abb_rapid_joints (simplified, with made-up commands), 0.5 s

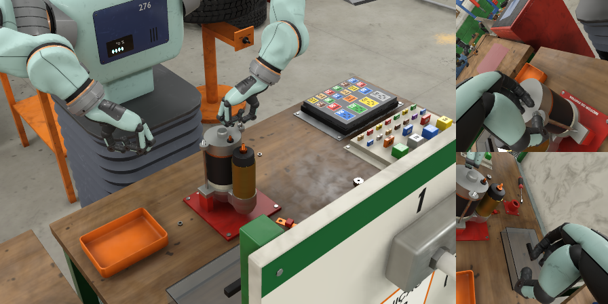R joints 128 88 -121 123 113 -41 23, 447 -219 251, 0 1 -100, 76 65 1, 8, tips 15 25 91, 15 54 92, 6 36 62. L joints 133 41 -139 104 6 41 64, 419 42 183, 0 -1 -100, 23 97 -1, 7, tips 14 -25 91, 15 -54 92, 5 -37 62. Torso joints 278. Base. Camera 1133 -520 795, -64 48 -60, 62 79 -3
T_ROB_R: MoveAbsJ [128.2,87.8,-121.2,122.6,113.4,-40.8,23.1], v10, fine, tool0;
T_ROB_R: g_MoveTo 7.9;
T_ROB_R: Set_thumb [14.7,24.7,90.6];
T_ROB_R: Set_index [14.5,54.3,92.0];
T_ROB_R: Set_middle [5.6,36.0,62.0];
T_ROB_L: MoveAbsJ [133.1,40.8,-139.2,103.9,6.2,41.2,64.1], v10, fine, tool0;
T_ROB_L: g_MoveTo 7.4;
T_ROB_L: Set_thumb [14.4,-25.2,90.6];
T_ROB_L: Set_index [14.9,-53.5,92.0];
T_ROB_L: Set_middle [4.8,-36.9,61.8];
Set_torso [278.2];
Set_base [0.0,0.0,0.0];

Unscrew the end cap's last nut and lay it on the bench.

T_ROB_R: MoveAbsJ [128.4,87.9,-121.1,122.7,113.4,-40.9,23.2], v10, fine, tool0;
T_ROB_R: g_MoveTo 8.3;
T_ROB_R: Set_thumb [14.8,24.7,90.5];
T_ROB_R: Set_index [14.5,54.2,91.9];
T_ROB_R: Set_middle [5.6,36.1,62.1];
T_ROB_L: MoveAbsJ [126.9,41.1,-131.0,96.4,-13.6,56.1,60.7], v80, fine, tool0;
T_ROB_L: g_MoveTo 0.0;
T_ROB_L: Set_thumb [14.4,-30.2,90.6];
T_ROB_L: Set_index [16.0,-43.8,92.3];
T_ROB_L: Set_middle [4.8,-36.6,61.3];
Set_base [0.0,0.1,0.0];
